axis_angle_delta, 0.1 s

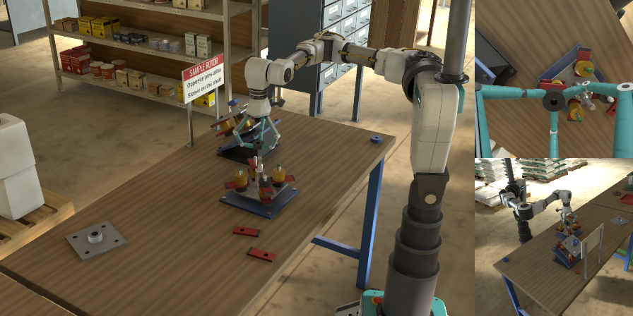R 543 -131 133, -1 0 -100, 5 100 0, 33, tips 0 -22 166, 20 12 166, -21 12 167. Base. Camera 316 1476 988, 16 -86 -48, -98 -18 -1

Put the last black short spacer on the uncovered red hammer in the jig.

position: 0.8 1.5 -1.6; rotation: 0.60 -0.80 0.01 0.5; gripper: 1.8; thumb: 0.0 1.0 -0.5; index: -1.3 -0.8 -0.8; middle: 1.5 -0.8 -0.8
base: 0.0 0.0 0.0
